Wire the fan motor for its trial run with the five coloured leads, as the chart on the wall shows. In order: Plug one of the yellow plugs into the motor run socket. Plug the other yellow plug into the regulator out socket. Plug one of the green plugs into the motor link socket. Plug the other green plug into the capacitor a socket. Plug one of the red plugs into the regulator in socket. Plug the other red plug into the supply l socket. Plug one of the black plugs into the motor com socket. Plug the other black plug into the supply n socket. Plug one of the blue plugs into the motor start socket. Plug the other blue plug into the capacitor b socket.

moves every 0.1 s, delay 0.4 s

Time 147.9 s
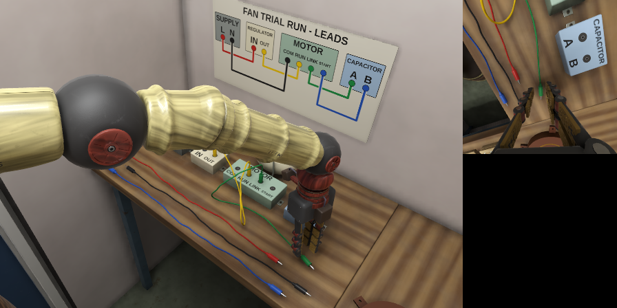C541 R544681376503600494584500554022e462562336

hold
R499502499
R498502499500500499478
hold
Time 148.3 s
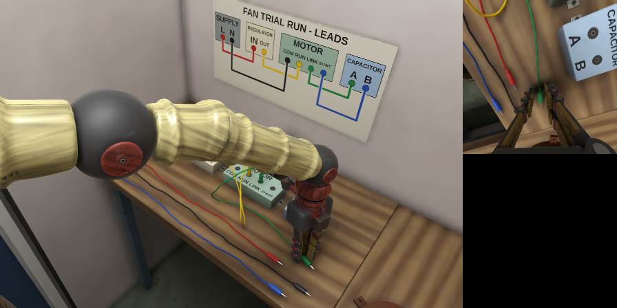C541 R544686376503600494584500555022e463565336

hold
R499502499
hold
hold
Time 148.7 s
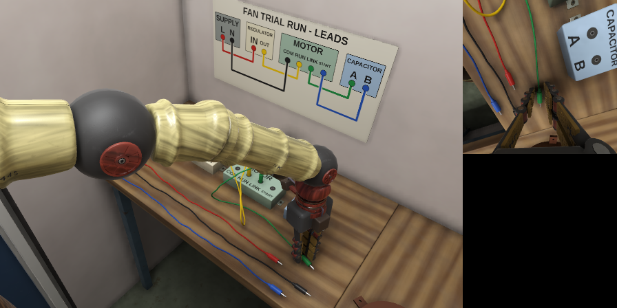C541 R544686376505600495584499555022e462565336

hold
hold
hold
hold
